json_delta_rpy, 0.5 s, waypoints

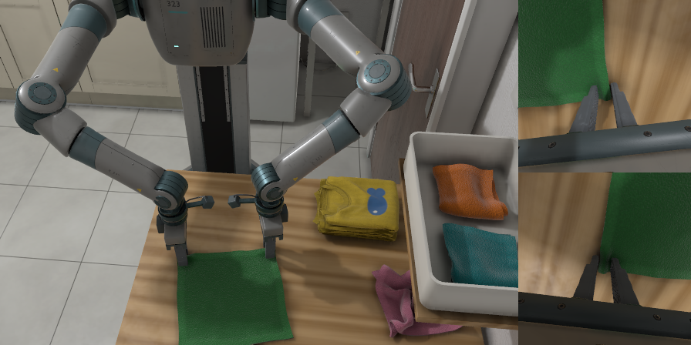R 614 -28 15, 2 1 -100, 99 11 3, 23. L 587 197 15, 2 0 -100, -98 -18 -2, 24. Base. Camera 1389 198 1184, -68 -2 -74, -2 100 -1

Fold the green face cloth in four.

{"right": {"position": {"x": 10.1, "y": 0.5, "z": -2.6}, "rotation": {"roll": 0.0, "pitch": -0.9, "yaw": 0.0}, "grip": 0.07}, "left": {"position": {"x": 9.1, "y": 2.4, "z": -4.1}, "rotation": {"roll": 0.2, "pitch": -1.1, "yaw": 0.0}, "grip": 0.06}, "base": {"forward": 0.0, "left": -0.1, "turn_left": 0.0}}
